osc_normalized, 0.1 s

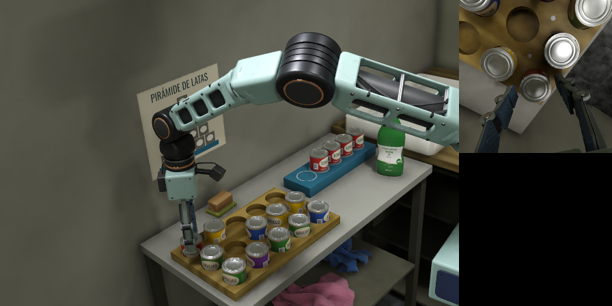R 626 187 65, 0 1 -100, -65 76 0, 66. Camera -126 871 795, 59 -66 -47, -78 -62 -9

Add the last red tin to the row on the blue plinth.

[-0.001, 0.000, -0.015, -0.001, 0.004, 0.000, 0.40]
